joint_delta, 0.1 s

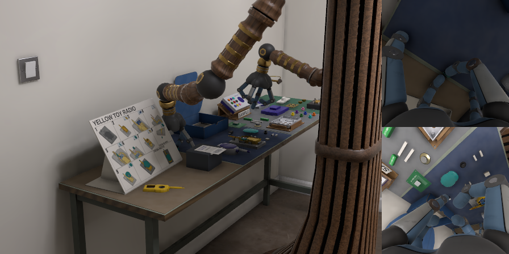R joints -32 -14 43 119 15 -98 -101, 488 -342 139, 20 7 -98, -9 99 5, 14, tips 0 0 179, 35 0 132, 0 34 132, -34 0 132. L joints 34 33 -75 69 44 -74 114, 662 95 10, -1 -21 -98, -10 -97 21, 10, tips 0 14 164, 119 1 176, 0 -16 164, -119 1 175. Torso joints 565. Base. Camera -669 1949 783, 53 -80 -28, -83 -56 -1

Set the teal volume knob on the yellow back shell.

R500501501500499498500501t500500499i500500500m500500501r500500500 L491501501486504505497511t500506499i512499494m500495499r490499494 B500500500
